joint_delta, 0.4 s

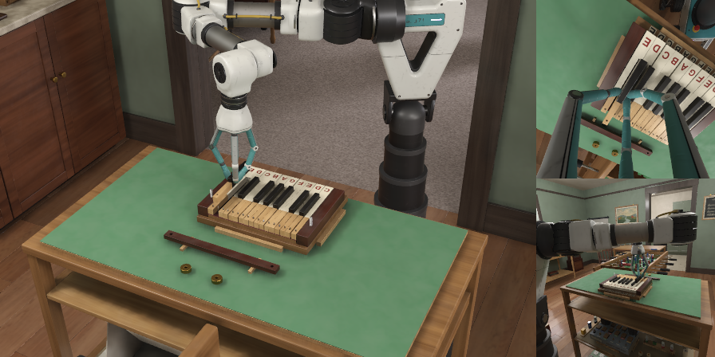R joints 78 101 -74 133 91 -92 -27, 344 -498 103, -2 -4 -100, 50 86 -5, 6, tips 0 -15 199, 5 5 197, -4 5 197. Torso joints 341. Base. Camera 1845 -456 1072, -84 2 -54, 4 100 -3

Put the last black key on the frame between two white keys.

R507496486500493501508494t500514495i488490494m512490494 B500500500
